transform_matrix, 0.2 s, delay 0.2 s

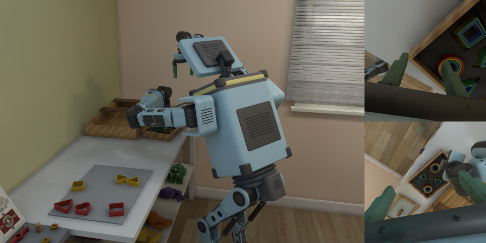R 431 20 411, 0 0 -100, 0 100 0, 110. L 493 113 99, 0 -1 -100, 90 -44 0, 57. Base. Camera -1098 1235 841, 74 -58 -35, -62 -79 1
right matrix: -1.000 0.000 0.001 0.431 0.000 1.000 0.001 0.020 -0.001 0.001 -1.000 0.411; gripper: 0.110
left matrix: 0.437 0.899 0.001 0.493 0.899 -0.437 -0.007 0.113 -0.006 0.004 -1.000 0.099; gripper: 0.057
base: 0.000 0.000 0.000

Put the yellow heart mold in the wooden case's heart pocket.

right matrix: -1.000 0.000 0.001 0.431 0.000 1.000 0.000 0.020 -0.001 0.000 -1.000 0.411
left matrix: 0.399 0.917 -0.001 0.440 0.917 -0.399 -0.005 0.201 -0.005 0.001 -1.000 0.098
